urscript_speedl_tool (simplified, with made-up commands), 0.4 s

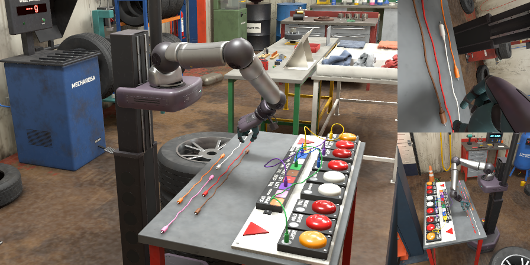R 187 695 1897, 5 86 51, -99 9 -5, 12, tips 15 28 124, 15 66 126, 6 43 74, -10 40 66, -21 39 59. Base. Camera 764, -1 33 94, 100 2 0

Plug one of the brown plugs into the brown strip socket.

speedl(in_tool([-0.012, 0.002, 0.052, 0.30, -0.27, 0.37]), a=5)
rq_move(225)
set_thumb([0.000, 0.000, 0.000])
set_index([0.000, 0.000, 0.000])
set_middle([0.000, 0.000, 0.000])
set_ring([0.000, 0.000, 0.000])
set_little([0.000, 0.000, 0.000])
set_base([0.000, 0.000, 0.000])
